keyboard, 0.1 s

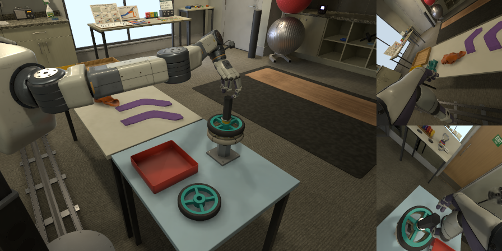R 173 427 932, 0 100 0, 62 0 -78, 47, tips 15 16 124, 24 78 125, 6 78 125, -10 40 66, -21 39 60. L -868 368 1179, 0 100 0, -40 0 -92, 96, tips 15 12 123, 21 -106 124, 4 -106 125, -13 -107 122, -28 -104 102. Base. Camera 765, 0 54 84, 100 0 0

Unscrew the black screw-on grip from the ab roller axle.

R> f7 e1 x1
